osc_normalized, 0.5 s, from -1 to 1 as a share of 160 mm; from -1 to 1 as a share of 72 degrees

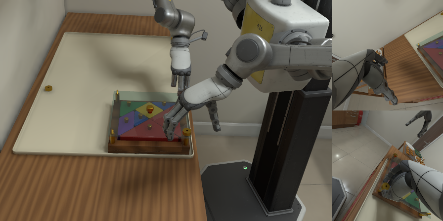R 379 37 94, 0 0 -100, 23 97 0, 19, tips 16 32 134, 25 67 135, 7 68 135, -11 43 70. L 472 423 234, 0 0 -100, -100 0 0, 104, tips 9 10 133, 25 -112 135, 6 -113 135, -11 -113 131. Base. Camera 749 1144 810, -23 -79 -57, -97 24 6

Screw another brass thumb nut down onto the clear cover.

[-0.006, 0.003, 0.000, 0.000, 0.000, -0.622, 0.95, 0.005, 0.020, -0.012, -0.001, -0.030, -0.014, 0.003, -0.028, -0.011, 0.000, 0.000, -0.025, 0.000, 0.000, 0.000, 0.000, 0.000, 0.000, -1.00, 0.000, 0.000, 0.000, 0.000, 0.000, 0.000, 0.000, 0.000, 0.000, 0.000, 0.000, 0.000, 0.000, 0.000, 0.000]
